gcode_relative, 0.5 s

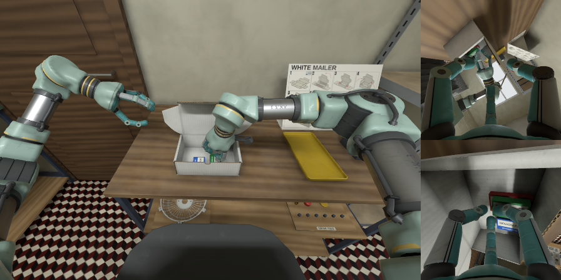R 516 -12 49, 31 14 -94, -80 57 -18, 14, tips 0 -15 147, 12 7 145, -13 8 146. L 563 220 196, 11 -83 -54, 99 4 14, 66, tips 0 41 147, 36 -21 146, -35 -20 146. Base. Head 1 42. Camera 108 3 473, 75 1 -67, 1 -100 0

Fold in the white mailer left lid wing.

T1 G91 G1 X0.0 Y0.0 Z0.0 A0.0 B0.0 C0.0 S37.3
T1 M100 (index) -1.0 -0.1 0.0
T2 G91 G1 X-3.1 Y7.6 Z-37.3 A9.5 B1.8 C1.8 S66.5
